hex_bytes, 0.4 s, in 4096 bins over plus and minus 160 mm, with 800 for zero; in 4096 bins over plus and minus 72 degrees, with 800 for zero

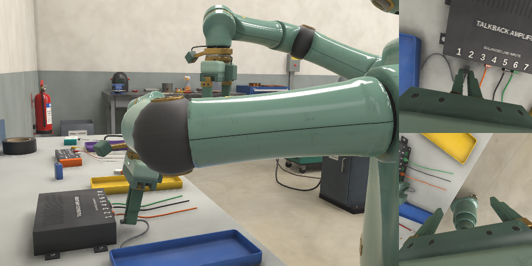R 45 97 913, 0 100 0, 41 0 91, 110. L -132 288 695, -19 98 -7, -35 -1 94, 11. Camera 1179, 0 17 99, 100 -2 0

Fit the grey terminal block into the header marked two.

8008008008008008000008527F6818805809800FFD
